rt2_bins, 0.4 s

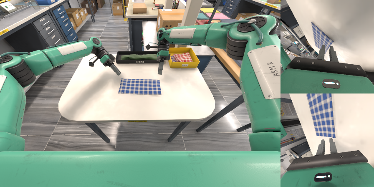R 629 -123 62, -61 9 -79, 79 0 -61, 17. L 640 138 49, -43 -64 -63, 83 0 -56, 16. Base. Head 0 52. Camera 132 1 490, 61 0 -79, 0 -100 0

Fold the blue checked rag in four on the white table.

0 129 130 140 131 123 135 209 129 148 142 131 123 126 199 128 128 128 128 128
